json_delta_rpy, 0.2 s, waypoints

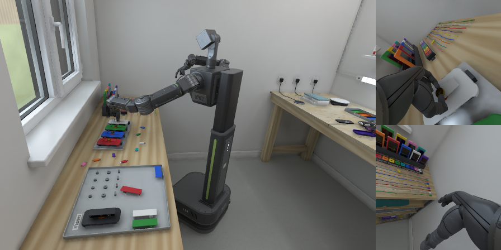R 481 -267 1083, 0 -1 -100, 100 0 0, 81, tips 13 -11 103, 20 90 104, 5 89 105, -8 34 55, -18 33 50. L 561 373 844, -1 0 -100, -68 73 1, 8, tips 15 -24 91, 15 -52 93, 5 -38 60, -9 -34 54, -18 -34 48. Base. Camera -651 1342 1525, 48 -77 -42, -82 -56 8

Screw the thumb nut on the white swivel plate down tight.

{"right": {"position": {"x": 0.5, "y": 0.5, "z": -0.1}, "rotation": {"roll": 0.0, "pitch": 0.1, "yaw": 0.0}, "grip": 0.99, "thumb": {"thumb_x": 0.0, "thumb_y": 0.0, "thumb_z": 0.2}, "middle": {"middle_x": 0.0, "middle_y": 0.2, "middle_z": 0.0}, "ring": {"ring_x": 0.0, "ring_y": 0.3, "ring_z": -0.6}, "little": {"little_x": 0.1, "little_y": 0.1, "little_z": -0.6}}, "left": {"position": {"x": 0.2, "y": 0.3, "z": -1.1}, "rotation": {"roll": -0.1, "pitch": 0.0, "yaw": 0.0}, "grip": 0.00, "thumb": {"thumb_x": -3.5, "thumb_y": -7.0, "thumb_z": -2.0}, "index": {"index_x": 2.9, "index_y": 7.0, "index_z": -3.0}, "middle": {"middle_x": 0.0, "middle_y": 0.0, "middle_z": 0.1}, "ring": {"ring_x": 0.0, "ring_y": 0.0, "ring_z": -0.9}, "little": {"little_x": 0.2, "little_y": 0.0, "little_z": 0.1}}}
